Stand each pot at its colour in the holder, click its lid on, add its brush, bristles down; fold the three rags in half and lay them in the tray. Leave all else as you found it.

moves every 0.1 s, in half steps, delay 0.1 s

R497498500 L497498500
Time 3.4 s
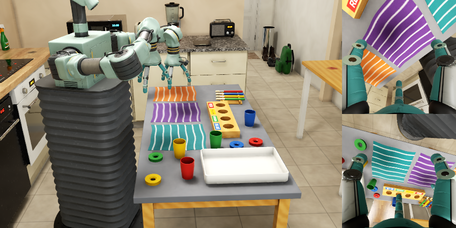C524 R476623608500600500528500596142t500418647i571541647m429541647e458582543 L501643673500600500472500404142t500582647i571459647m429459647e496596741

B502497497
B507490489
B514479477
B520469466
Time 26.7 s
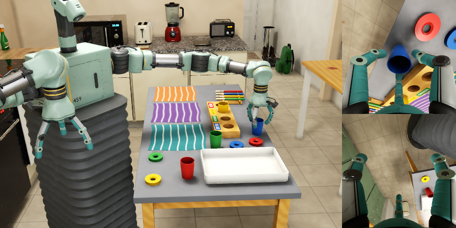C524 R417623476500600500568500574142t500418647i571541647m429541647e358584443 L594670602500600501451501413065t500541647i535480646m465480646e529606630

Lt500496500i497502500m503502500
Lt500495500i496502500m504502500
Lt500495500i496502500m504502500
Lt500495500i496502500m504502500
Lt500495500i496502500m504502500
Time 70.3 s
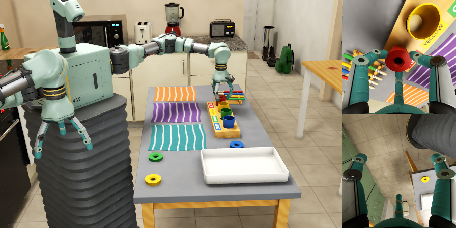C524 R416623476500600500568500574142t500418647i571541647m429541647e358584443 L561665670501600500450500413052t500533646i531483646m471483645e493597687

L499516501
Li471518486m525516488
Li470516487m527516487
hold
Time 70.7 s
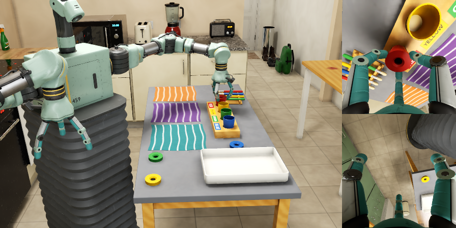C524 R416623476500600500568500574142t500418647i571541647m429541647e358584443 L561665670501600500450500413052t500533646i531482646m471483645e493597687

hold
L497506503
L497496503
L497486503
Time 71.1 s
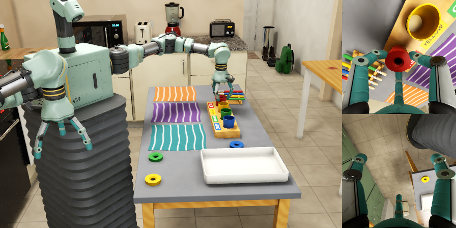C524 R416623476500600500568500574142t500418647i571541647m429541647e358584443 L561665670501600500450500413052t500533646i531481646m471483645e493597687

L497476503
L497468503
L497466500
L496474498
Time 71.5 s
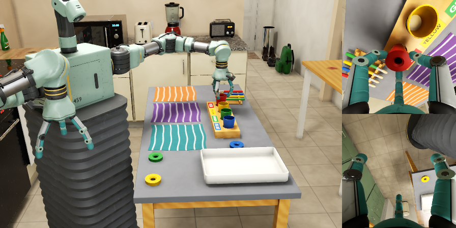C524 R417623476500600500568500574142t500418647i571541647m429541647e358584443 L561661671501600500450500413052t500533646i531481646m471483645e492596688

L496486498
hold
hold
hold
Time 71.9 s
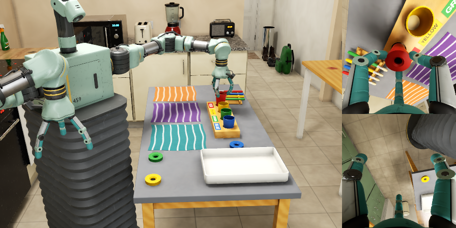C524 R417623476500600500568500574142t500418647i571541647m429541647e358584443 L561660670500600500450500413052t500533646i531481646m471483645e492596688

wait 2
L497502500
L497508500
L497514500
L497516500i471519486m528515487
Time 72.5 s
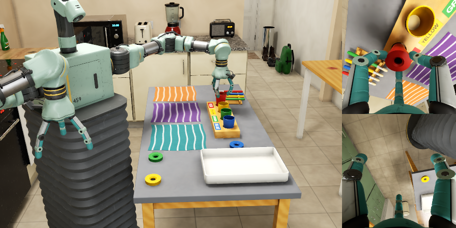C524 R417623476500600500568500574142t500418647i571541647m429541647e358584443 L561661670500600500450500413052t500533646i531481646m471483645e492596688

L497518500
L497516500
hold
hold
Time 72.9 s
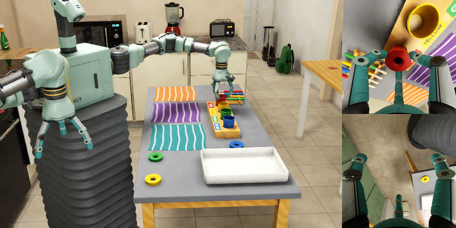C524 R417623476500600500568500574142t500418647i571541647m429541647e358584443 L561665670500600500450500413052t500533646i531482646m471483645e493597687

hold
L497498500t500482494i477514491m521512491
Lt500494498i492505498m508504498
Lt500501500i501500500m499500500
Lt500502500i502499500m499499500
Lt500503500i502499500m498499500
Lt500504500i503498500m497498500
Lt500509500i507496500m492496500
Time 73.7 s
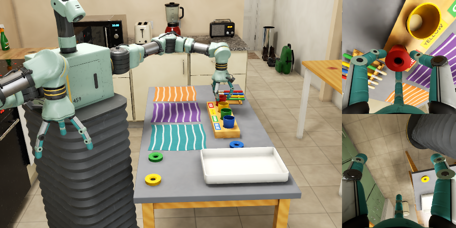C524 R417623476500600500568500574142t500418647i571541647m429541647e358584443 L561665670500600500450500413059t500536646i534480646m469481646e493597687

Li505497500
Lt500506501m495498501
hold
hold
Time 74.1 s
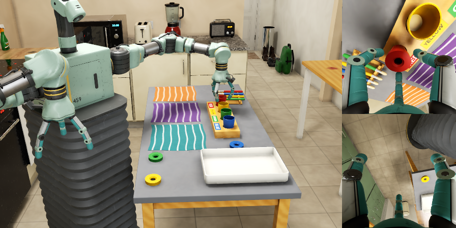C524 R417623476500600500568500574142t500418647i571541647m429541647e358584443 L561665670500600500450500413074t500546647i539477646m461478647e493597687

hold
L497486500
L499474499t500501500i502499501m498499500
L498458489e503502500
L497450473i501500500
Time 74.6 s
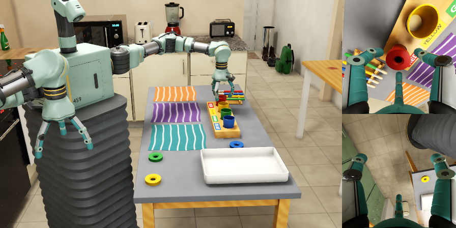C524 R417623476500600500568500574142t500418647i571541647m429541647e358584443 L561662670500600500450500413077t500546647i541476647m460477647e493596687

L500458441
L501474412
L503490390
L504494380
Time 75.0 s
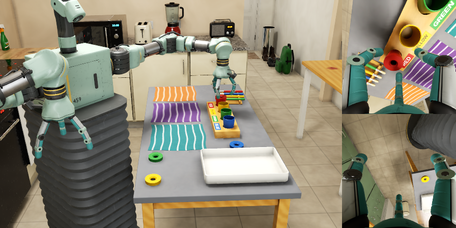C524 R417623476500600500568500574142t500418647i571541647m429541647e358584443 L562657657501600500450500413077t500546647i540477647m459477647e496597685

L503496378
L503496378
L503498378
L503498378
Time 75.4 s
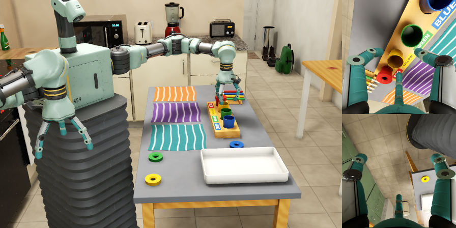C524 R417623476500600500568500574142t500418647i571541647m429541647e358584443 L563657637500600500450500413077t500546647i540477646m459477647e504597677

L503498378e558500436
L503496378e557496432
L503496378e559496425
L503496378e558498421
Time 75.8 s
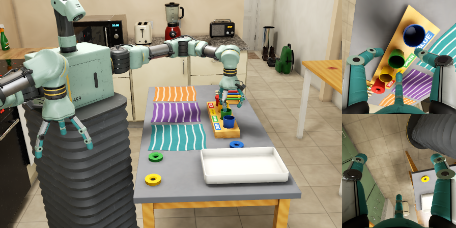C524 R417622476500600500568500574142t500418647i571541647m429541647e358583443 L564657616500600500450500413077t500546647i540477646m459477647e514597666

L503498378
L503496378
L503496378
L502496380
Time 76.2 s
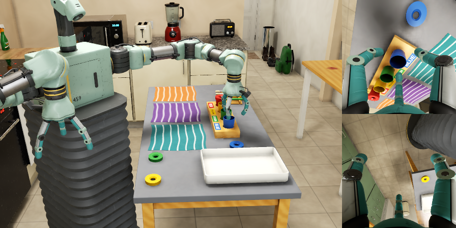C524 R417623476500600500568500574142t500418647i571541647m429541647e358583443 L565657595500600500450500413077t500546647i540477646m459477647e522597652

L501504385500498500500
L502514395
L501534421
L500554449
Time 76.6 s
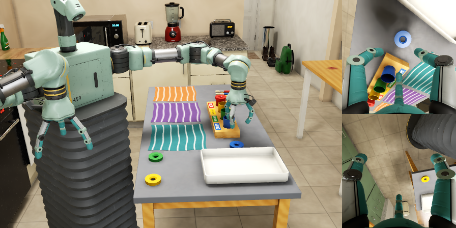C524 R417623476500600500568500574142t500418647i571541647m429541647e358583443 L565659577500600501451501413077t500546647i540477646m459477647e528599637

L498568474
L498570491
L499558499
L497542503
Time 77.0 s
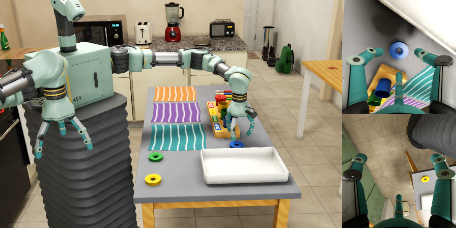C524 R416623476500600500568500574142t500418647i571541647m429541647e358583443 L566671574500600501451501413077t500546647i540477646m459477647e528605633

L499522501
hold
hold
hold
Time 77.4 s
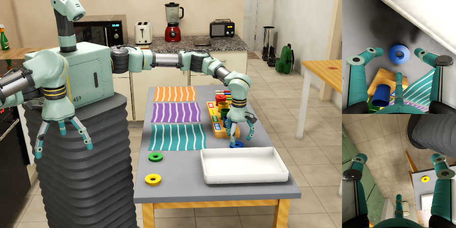C524 R416623476500600500568500574142t500418647i571541647m429541647e358583443 L566674574500600500451500413077t500546647i540477646m459477647e528606633

L497504500t500499500m501500500
L497514500t500493499i492505499m508505499
L497526500t500498500i498501500m502501500
L497532500t500491498i489506498m511506498
L497532500t500502500i502499500m498499500
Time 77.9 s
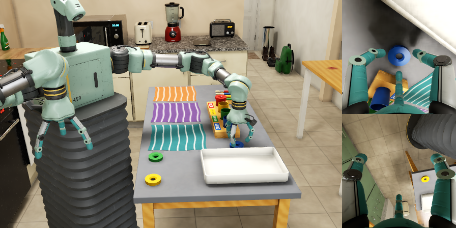C524 R416623476500600500568500574142t500418647i571541647m429541647e358583443 L566678574500600501451500413066t500541646i535480646m465480646e528608633

L499526501i503498501
L499516501
L499506501499500499500
hold
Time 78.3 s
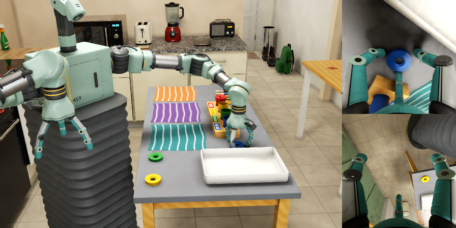C524 R416623476500600500568500574142t500418647i571541647m429541647e358583443 L566682574500600500451500413071t500544646i537478646m462478646e528610632

Li502499500
hold
Li503499500m499499501
hold
Lm498499501
Lt500495500i496502500m504502500
hold
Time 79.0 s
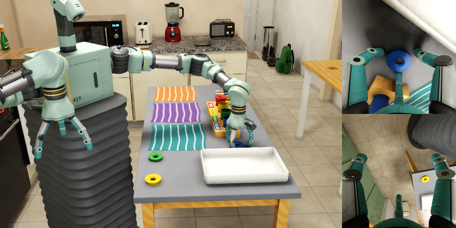C524 R416623476500600500568500574142t500418647i571541647m429541647e358583443 L566682573500600500451500413072t500543646i539477647m462478646e528610632

Lt500495500
Lt500495500i496503500m504502500
Lt500495500i496503500m504502500
Lt500495500i496502500m500500501
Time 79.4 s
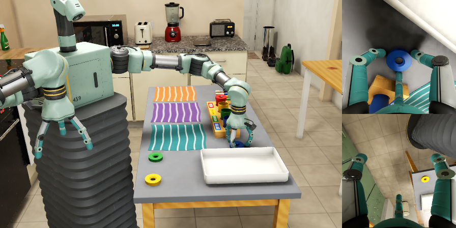C524 R416623476500600500568500574142t500418647i571541647m429541647e358583443 L566682574500600500451500413064t500536646i535480647m463479646e528610632

Lt500495500i496502500m500500501
Lt500495500i495502500m501500500
Lt500495500i496503500
Lt500495500i496503500
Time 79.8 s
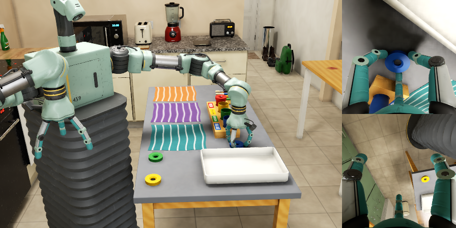C524 R416623476500600500568500574142t500418647i571541647m429541647e358583443 L566682574500600500451501413057t500530647i531482647m463478647e528610632

Lt500499500i499501500m501500500
Lt500492497i488507496m513507497
Lt500483493i477514490m524514492
Lt500477489i470518484m532519487
Lt500478490i471517486
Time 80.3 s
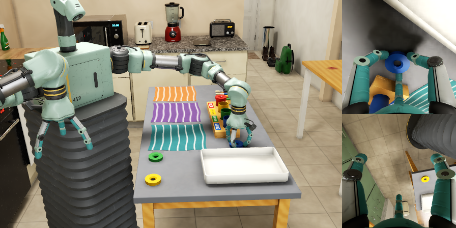C524 R416623476500600500568500574142t500418647i571541647m429541647e358583443 L566682574500600500451500413052t500527646i529484646m464480646e528610632

Li471516486m531517488
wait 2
L497488500
L499476501
L499462501
L497450503
